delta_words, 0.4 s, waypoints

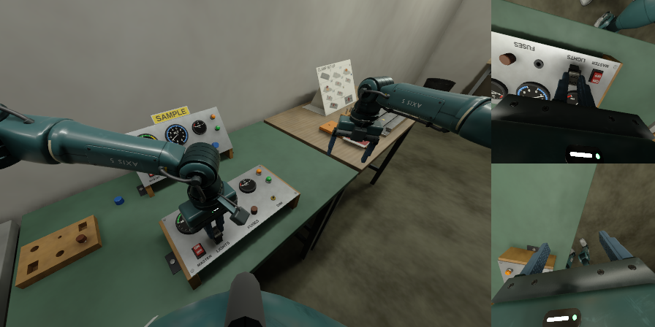R 333 362 478, 0 100 -1, 92 0 -39, 94. L -75 408 235, 1 100 0, -77 1 -63, 17. Base. Head 0 40. Camera 527, 0 64 77, 100 0 0

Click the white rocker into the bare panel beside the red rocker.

R right 0 L left 1 down 14 away 1 close 17 B500500500 E500500
